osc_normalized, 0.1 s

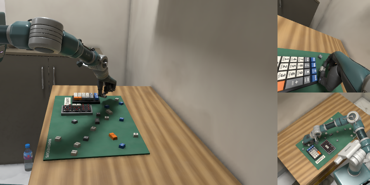R 559 115 34, -1 1 -100, 40 92 0, 4, tips 18 33 106, 18 60 108, 6 44 69, -10 40 61, -20 39 55. Base. Camera 634 -1065 463, 8 95 -32, 99 -5 9

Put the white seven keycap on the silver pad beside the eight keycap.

[-0.059, -0.056, 0.015, -0.018, 0.002, -0.115, 1.00, 0.000, 0.000, 0.000, 0.000, 0.000, 0.000, 0.000, 0.000, 0.000, 0.000, 0.000, 0.000, 0.000, 0.000, 0.000, 0.000, 0.000, 0.000]
